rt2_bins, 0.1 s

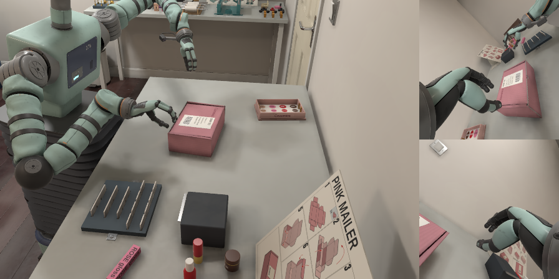R 497 -156 161, 74 10 -66, 67 -6 74, 29, tips 13 18 105, 18 60 106, 3 60 105. L 458 169 200, 22 -30 -93, -56 74 -37, 30, tips 12 -18 105, 18 -61 106, 3 -61 105. Base. Camera 848 -1017 726, -21 80 -56, 97 26 1

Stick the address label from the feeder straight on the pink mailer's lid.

1 128 128 128 128 128 128 161 128 128 128 128 128 128 128 128 128 128 128 128 128 128 128 158 128 128 128 128 128 128 128 128 128 128 128 128
